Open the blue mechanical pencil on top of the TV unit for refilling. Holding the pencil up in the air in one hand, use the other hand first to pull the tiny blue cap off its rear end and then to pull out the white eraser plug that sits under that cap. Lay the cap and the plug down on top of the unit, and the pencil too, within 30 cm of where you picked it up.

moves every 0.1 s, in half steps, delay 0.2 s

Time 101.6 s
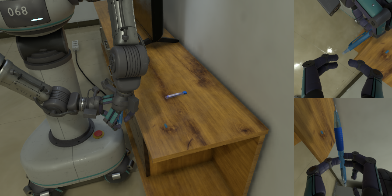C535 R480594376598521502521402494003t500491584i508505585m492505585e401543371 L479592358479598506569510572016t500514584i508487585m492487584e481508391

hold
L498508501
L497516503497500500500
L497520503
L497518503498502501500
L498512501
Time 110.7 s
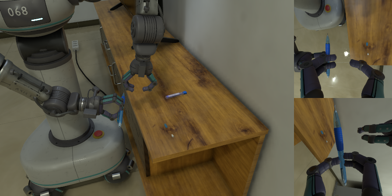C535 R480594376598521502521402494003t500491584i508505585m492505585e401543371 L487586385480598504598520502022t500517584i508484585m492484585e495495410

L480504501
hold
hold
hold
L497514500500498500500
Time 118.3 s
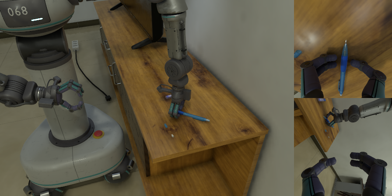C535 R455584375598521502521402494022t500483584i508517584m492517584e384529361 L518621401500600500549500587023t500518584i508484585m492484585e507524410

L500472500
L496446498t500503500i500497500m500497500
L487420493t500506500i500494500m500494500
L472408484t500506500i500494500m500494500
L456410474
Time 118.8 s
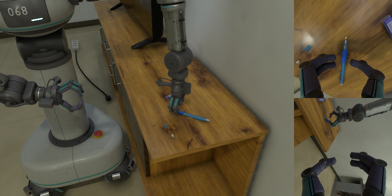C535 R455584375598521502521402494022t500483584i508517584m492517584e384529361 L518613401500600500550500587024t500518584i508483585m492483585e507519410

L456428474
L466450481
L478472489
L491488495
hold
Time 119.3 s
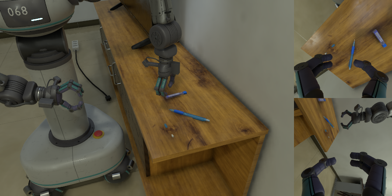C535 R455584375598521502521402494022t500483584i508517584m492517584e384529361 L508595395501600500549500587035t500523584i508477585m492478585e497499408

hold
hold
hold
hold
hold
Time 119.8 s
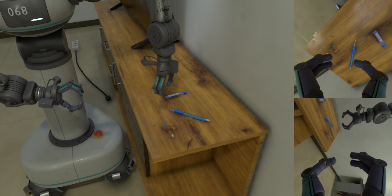C535 R455584375598521502521402494022t500483584i508517584m492517584e384529361 L508594395500600500549500587035t500524584i508477585m492478585e496498407

hold
hold
hold
hold
hold
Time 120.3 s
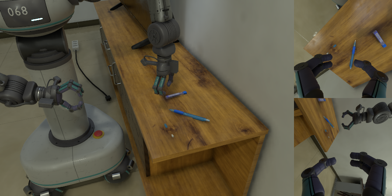C535 R455584375598521502521402494022t500483584i508517584m492517584e384529361 L508594395500600500549500587035t500524584i508477585m492478585e496498407

done
